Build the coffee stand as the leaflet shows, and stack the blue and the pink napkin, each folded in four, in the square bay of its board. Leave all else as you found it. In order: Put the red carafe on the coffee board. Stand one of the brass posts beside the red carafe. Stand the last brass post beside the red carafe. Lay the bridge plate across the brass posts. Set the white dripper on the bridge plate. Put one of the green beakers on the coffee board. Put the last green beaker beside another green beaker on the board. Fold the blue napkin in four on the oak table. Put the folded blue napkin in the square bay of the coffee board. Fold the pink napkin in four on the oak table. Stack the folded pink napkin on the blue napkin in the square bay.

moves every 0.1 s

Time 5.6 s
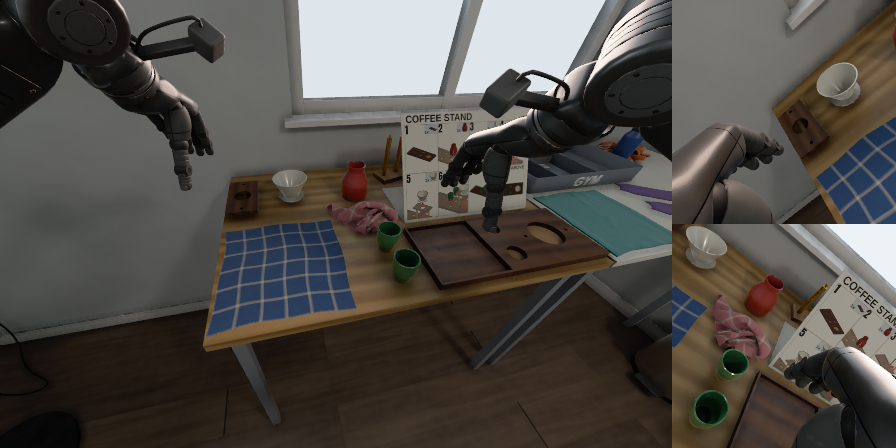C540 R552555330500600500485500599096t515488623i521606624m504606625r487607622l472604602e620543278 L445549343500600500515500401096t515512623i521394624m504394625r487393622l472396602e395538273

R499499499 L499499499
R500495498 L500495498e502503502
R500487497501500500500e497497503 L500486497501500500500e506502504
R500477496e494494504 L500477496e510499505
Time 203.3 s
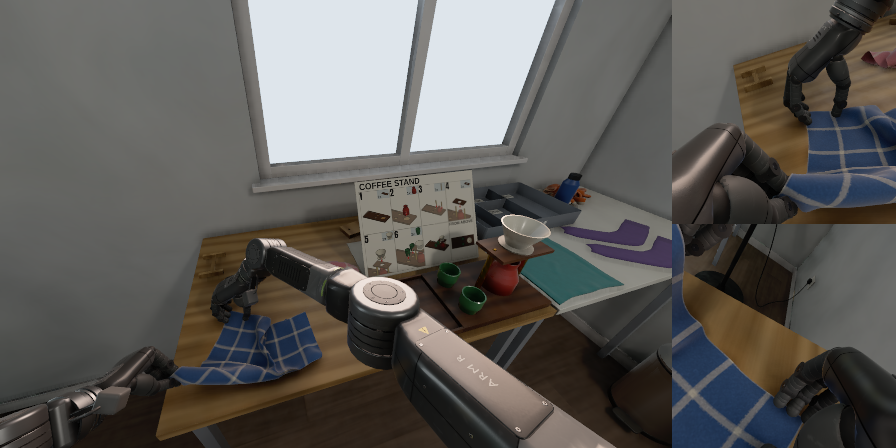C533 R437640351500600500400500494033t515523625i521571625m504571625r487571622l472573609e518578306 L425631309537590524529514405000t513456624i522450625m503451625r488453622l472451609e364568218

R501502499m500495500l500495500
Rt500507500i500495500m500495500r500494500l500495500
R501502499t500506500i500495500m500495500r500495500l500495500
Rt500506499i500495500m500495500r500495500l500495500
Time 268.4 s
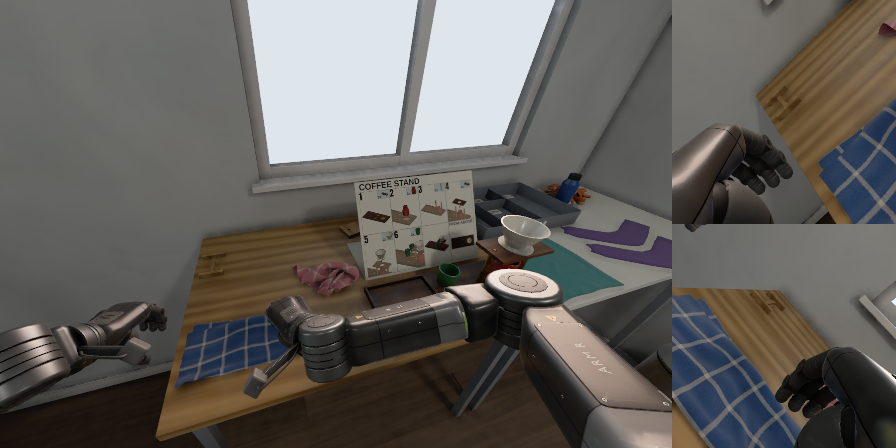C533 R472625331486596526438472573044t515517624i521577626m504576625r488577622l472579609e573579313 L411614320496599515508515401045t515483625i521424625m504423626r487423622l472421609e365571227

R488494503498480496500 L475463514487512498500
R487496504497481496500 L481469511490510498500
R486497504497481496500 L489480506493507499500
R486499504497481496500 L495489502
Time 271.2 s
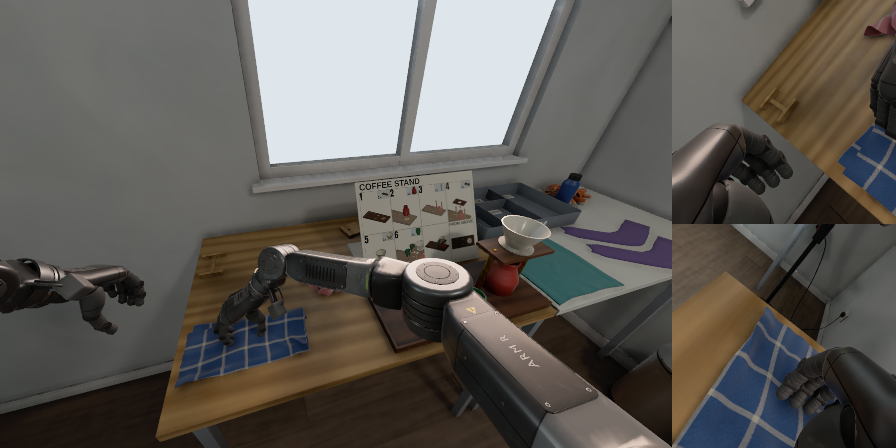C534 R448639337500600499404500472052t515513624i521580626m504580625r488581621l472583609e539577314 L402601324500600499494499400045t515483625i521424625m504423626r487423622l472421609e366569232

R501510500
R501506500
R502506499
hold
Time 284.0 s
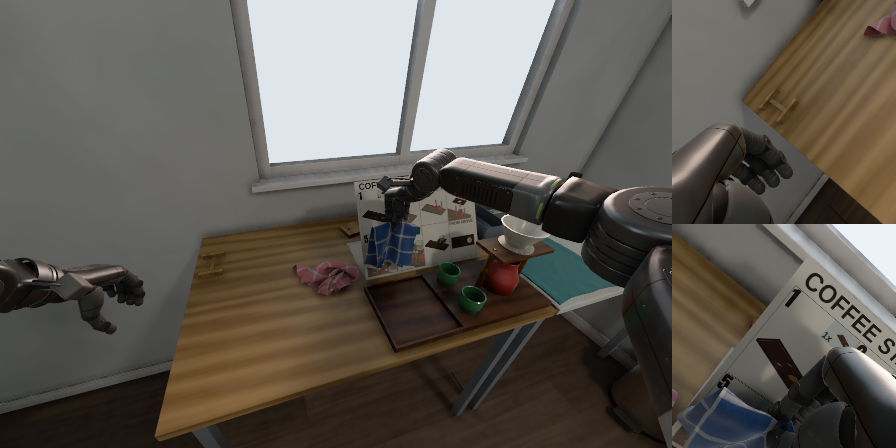C534 R540597396500600500471500596000t514537624i521549625m503548625r488547622l472549609e591543308 L402601324500600499494499400045t515483625i521424625m504423626r487423622l472421609e365568231

R501505499 L509502507501501500500t500499500m500501500r500501500
R502512499e500502500 L518505517501503500500t500496499i500501500l500501500
R505522496501500500500 L529509528502505501500t500492499i500504500m500503499
R507526492 L535510534502506502500t500499500i500501500m500501500
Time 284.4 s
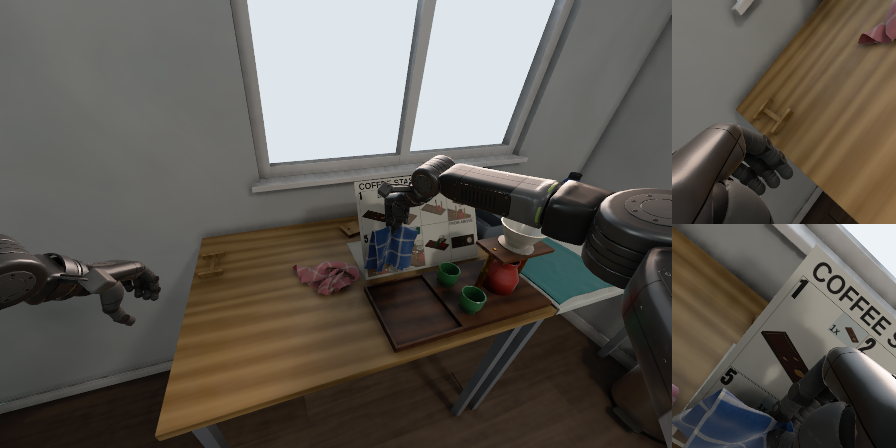C534 R541602396500600500471500596000t514537624i521549625m503548625r488547622l472549609e592544308 L408603330499600501491501400039t515479624i521425625m504425625r487424622l472422609e367571239

R509530482502500501500 L540512537503507502500t500502500
R509529474503500501500 L541511537503507501500
R510528469504500501500 L539512536503507501500t500502500e524512541
R509527468504500501500 L539511536503507501500
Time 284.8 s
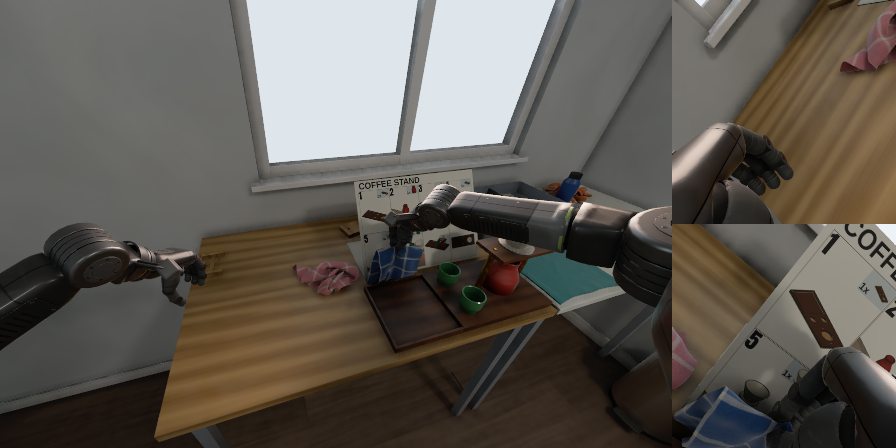C534 R544614387499600504471496596000t514537624i522549625m503548625r488547622l472549609e600547303 L423608345498600504481503402041t515481624i521425625m504425625r487424622l472422609e375578257

R510527467504500502500 L538512537503507502500
R510526466504500502500 L538513537503507502500
R511524464504500501500e525512480 L539513538503506501500
R510521463504500501500e524513479 L539512537504506501500
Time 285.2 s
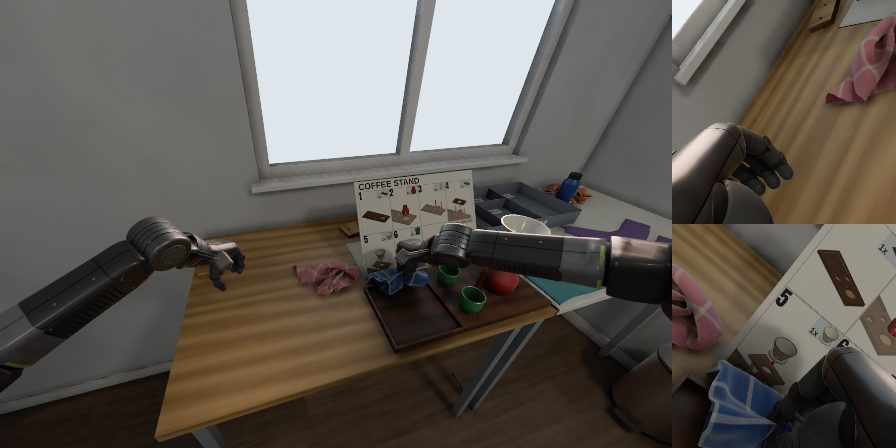C534 R547624376497600509471490595000t514537624i522549625m503548625r488547622l472549609e611552295 L437613359496600507472505404041t515481624i521425625m504425625r487424622l472422609e388582272

R510520462504500501500e524514477 L538512537504507501500
R511519462503500501500 L538512537503507501500
R510515465503500501500 L537511537503507501500
R509512468502500501500 L537512537503507501500
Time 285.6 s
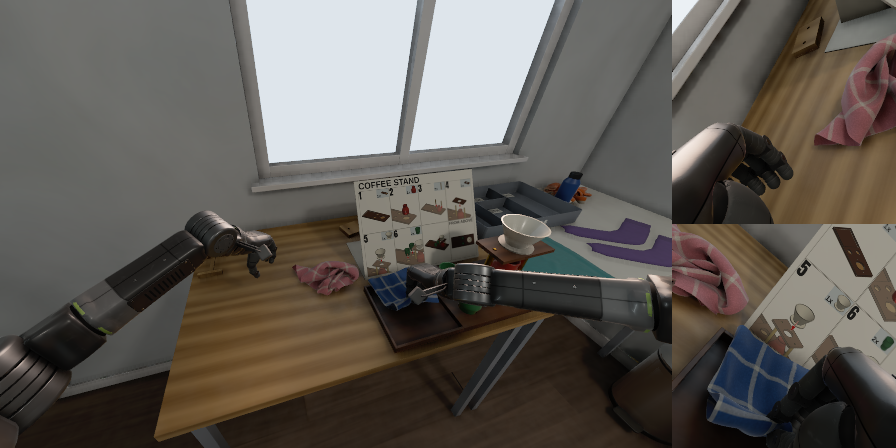C534 R552632362496599515472485595000t514537624i522549625m503548625r488547622l472549609e620558286 L452618374495599510463508407041t515481624i521425625m504425625r487424622l472422609e403584284

R507509472 L537512538504507501500
R506506475 L537512536504506501500
R504504480 L530510530503505501500
R503502485 L522507523503504501500
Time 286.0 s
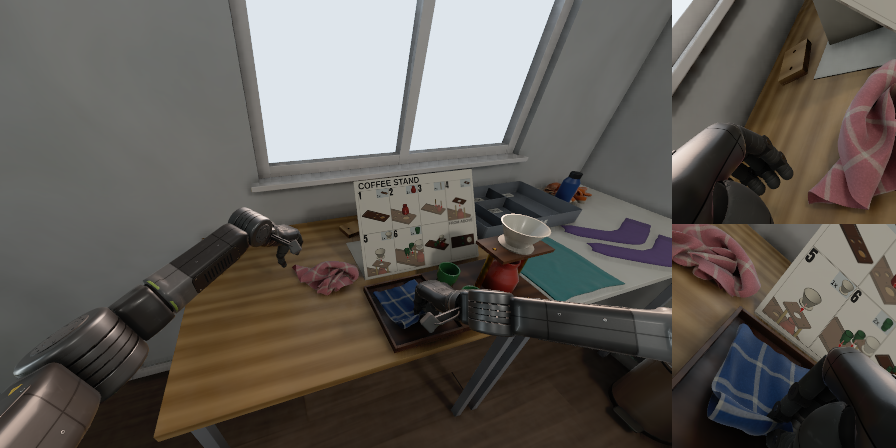C534 R555636350495599516472483594000t514537624i522549625m503548625r488547622l472549609e625561278 L469624391495599514454510412041t515481624i521425625m504425625r487424622l472422609e423582294

R501500492 L511503513
R500499496
hold
hold
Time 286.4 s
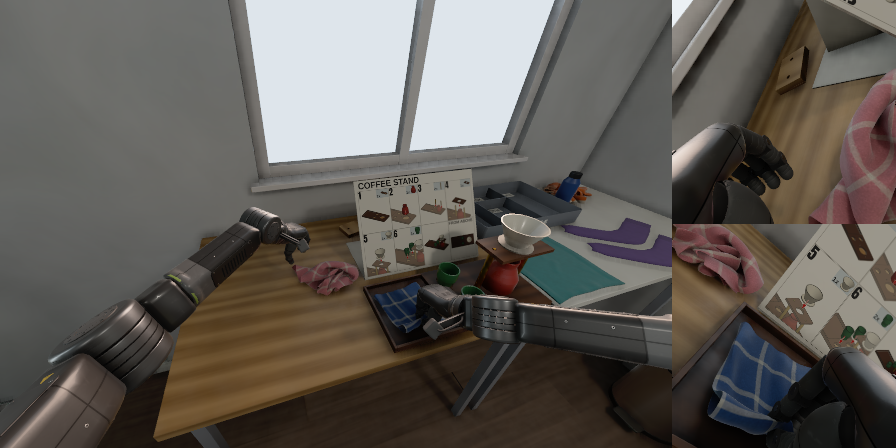C534 R555636348495599516472483594000t514537624i522549625m503548625r488547622l472549609e625561277 L472625395495599516452512413041t515481624i521425625m504425625r487424622l472422609e429582295

L499499499500500500500
hold
hold
hold
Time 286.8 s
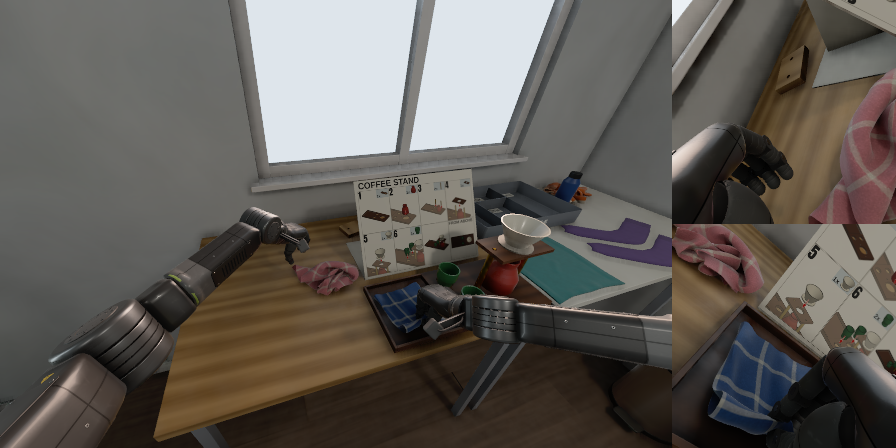C534 R555636348495599516472483594000t514537624i522549625m503548625r488547622l472549609e625561277 L472625395494599516452512413041t515481624i521425625m504425625r487424622l472422609e429581296

hold
R498498499 L497499498
hold
L498499498
hold
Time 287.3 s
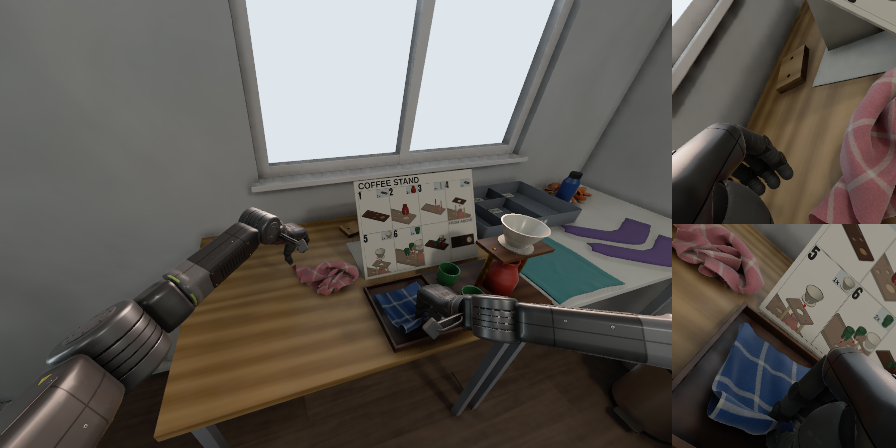C534 R555636348495599516472483594000t514537624i522549625m503548625r488547622l472549609e625561277 L471625394494599516452512413041t515481624i521425625m504425625r487424622l472422609e428582295

R499499499
hold
R499499499501500500500t504525490i498487494m502496498r499503500l499503501 L499502499500501500500t500502500i500498500m500498500r500498500l500498500
Rt502506497i500504500m500510501r499510501l497513502 L500508499500503500500
R499498499t501484501i500524502m501525501r499528502l499525501 L501516499500505501500
Rt501475501i500530500m500528500r499528501l501526500 L502521499500506501500
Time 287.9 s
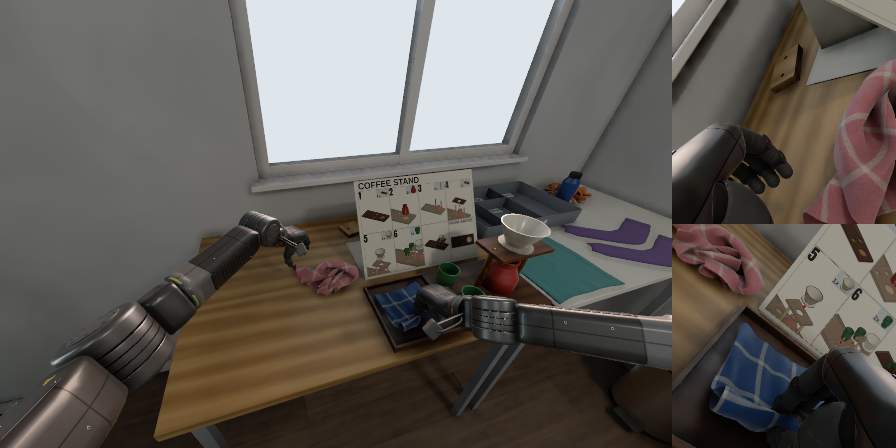C534 R555636348495598517472483594005t515537623i522556626m503559626r487559623l470562611e625561277 L471629395494599516449511415045t515483624i521423625m504423625r487422622l472420609e429583295

Rt500475501i499523499r501517499l502517499 L501522499500505501500
R500498499t500488500m500510499r501507498l502508499 L500520499500503500500
R500496498r501504499l501505499 L499515499
R500493496l501503499 L499512498
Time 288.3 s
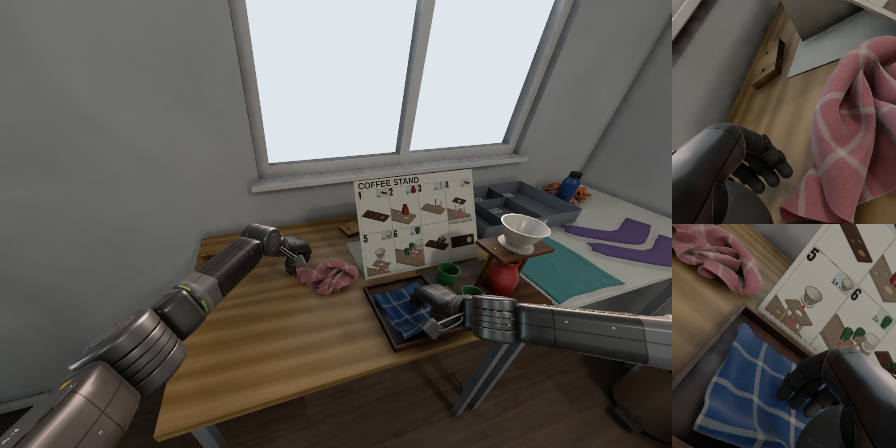C534 R555636348495598517472483594050t515514624i521579625m504579625r487577622l472579610e625561277 L472636395495599516445510417045t515483624i521423625m504423625r487422622l472420609e433586295

R500487494 L500507498
R501481493
R501475494e505490491
R500471497e504488493
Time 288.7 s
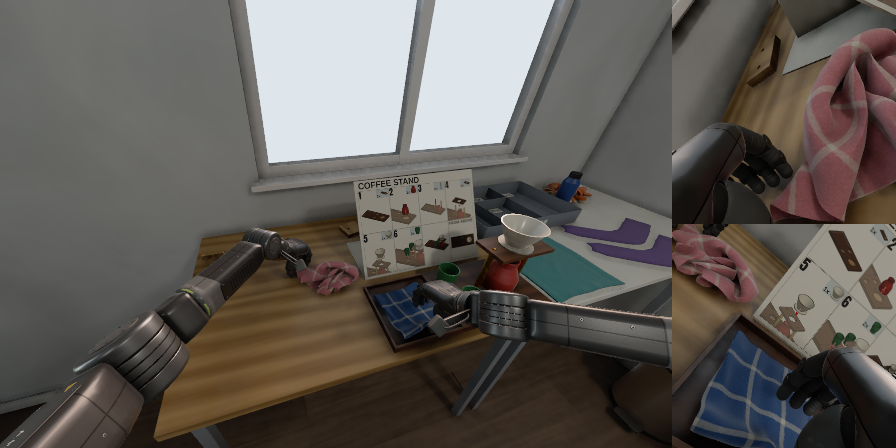C534 R556630346495598517472482594051t515514624i521579625m504580625r488580622l473582609e627559274 L472639394495599516445511417045t515483624i521423625m504423625r487422622l472420609e434587295

R499471499
R499476499
R499484499
R499491499
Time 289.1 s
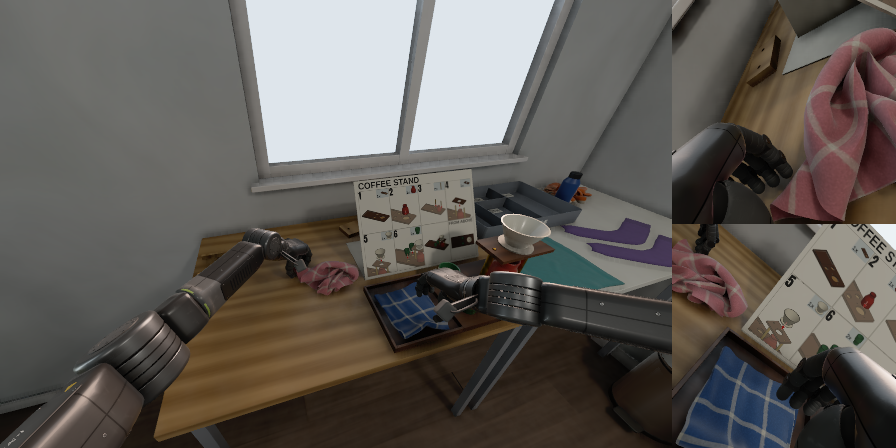C534 R556620346495598517472483594051t515514624i521579625m504580625r488580622l473582609e628556272 L472639395495599516445511417045t515483624i521423625m504423625r487422622l472420609e434587295

hold
L499499499
hold
Lt500497500i500502500m500503500r500503500l500502500
Lt500495500i500504500m500505500r500505500l500504500
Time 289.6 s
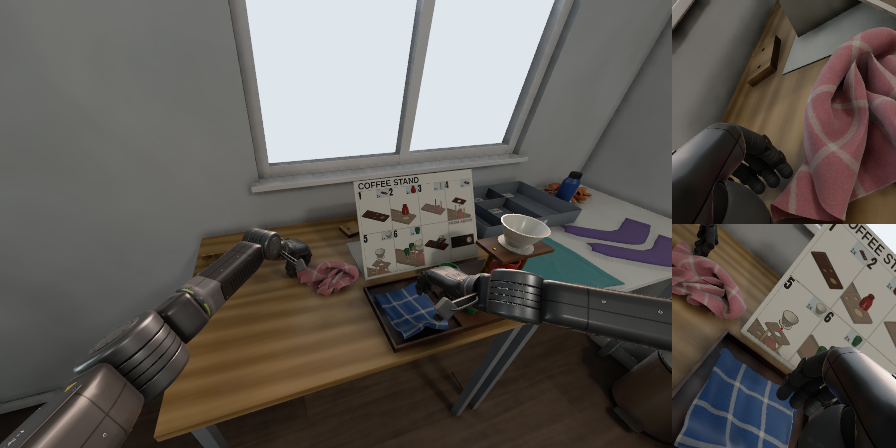C534 R556619346495598517472483594051t515514624i521579625m504580625r488580622l473582609e628556272 L472639395495599516445511417042t515482624i521424625m504424625r487424622l472421609e434587295

Li500504500m500505500r500505500l500504500
Lt500496500i500504500m500505500r500505500l500504500
Lt500497500i500504500m500505500r500505500l500504500
Lt500497500i500504500m500505500r500505500l500504500
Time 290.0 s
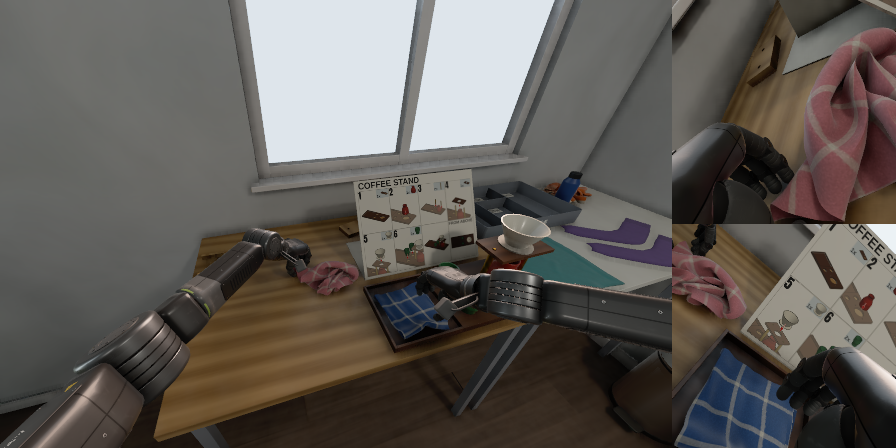C534 R556619346495598517472483594051t515514624i521579625m504580625r488580622l473582609e628556272 L472639395495599516445511417032t515477624i521430625m504431626r487430622l472427609e434587295

Lt500497500i500504500m500505500r500505500l500505500
Lt500497500i500504500m500506500r500505500l500505500
Lt500496500i500504500m500506500r500506500l500505500
Lt500496500i500504500m500506500r500506500l500506500
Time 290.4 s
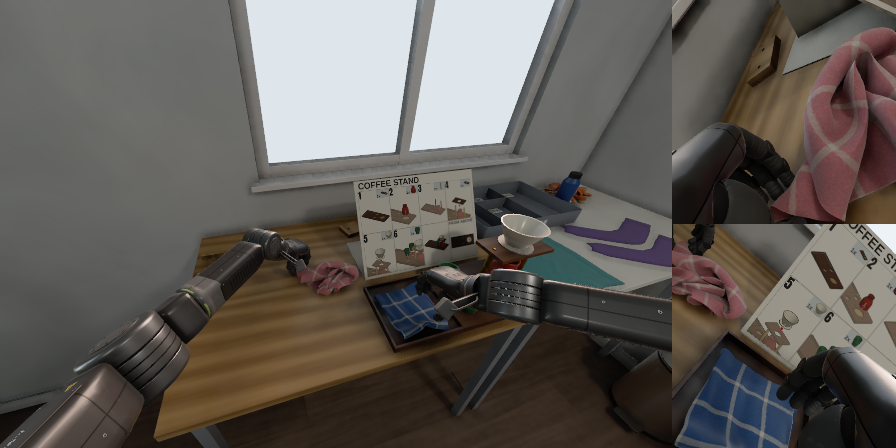C534 R556619346495598517472483594051t515514624i521579625m504580625r488580622l473582609e628556272 L472639395495599516445511417023t515474624i521434625m504437626r487436622l472432609e434587295

Lt500496500i500504500m500506500r500506500l500506500
Lt500496500i500504500m500506500r500506500l500506500
Lt500496500i500504500m500506499r500506500l500506500
Lt500496500i500504500m500506499r500506500l500506500
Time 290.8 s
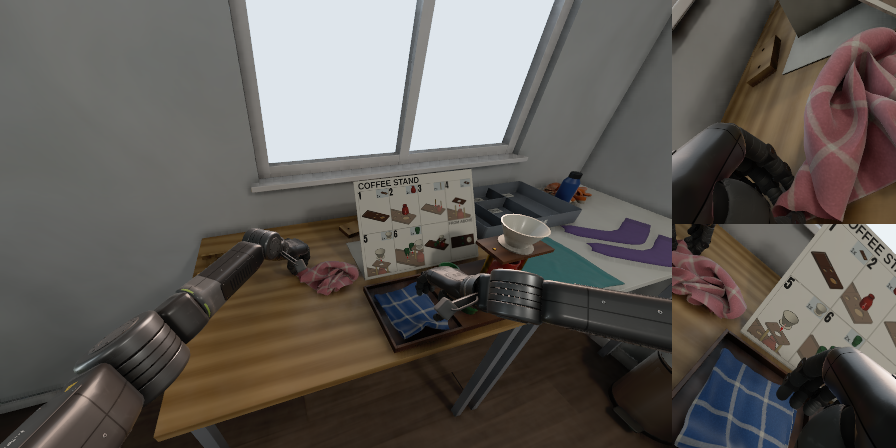C534 R556619346495598517472483594051t515514624i521579625m504580625r488580622l473582609e628556272 L472639395495599516445511417011t515468624i521440625m504446625r487445622l472441610e434587295

Lt500496500i500504500m500505500r500506500l501506500
Lt500496500i500505500m500505500r500506500l501506500
Lt500495500i500505500m500505500r500506500l500506500
Lt500495500i500505500l500506500
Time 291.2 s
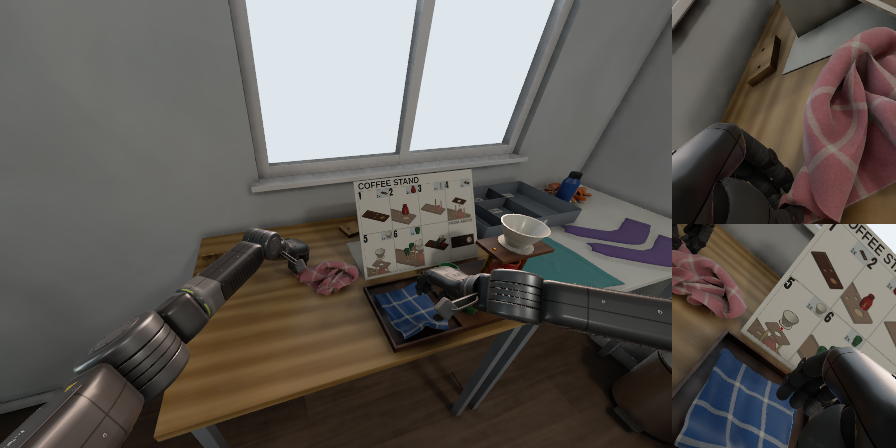C534 R556619346495598517472483594051t515514624i521579625m504580625r488580622l473582609e628556272 L472639395495599516445511417000t515463624i521445625m504452625r487452622l472448610e434587295

Lt500495500i500505500
Lt500495500i500505500
Lt500494500i500506499
Lt500493499
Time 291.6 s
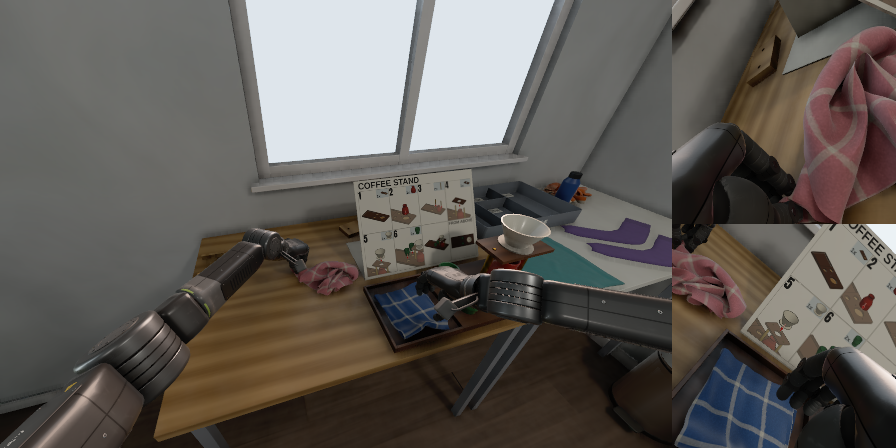C534 R556619346495598517472483594051t515514624i521579625m504580625r488580622l473582609e628556272 L472639395495599516445511417000t515461626i522448626m504452626r487453622l472451610e434587295

hold
Lt501486495i499509497m501504498
Lt502476490i498515494m501507497
Lt503468485i497519492m501509495
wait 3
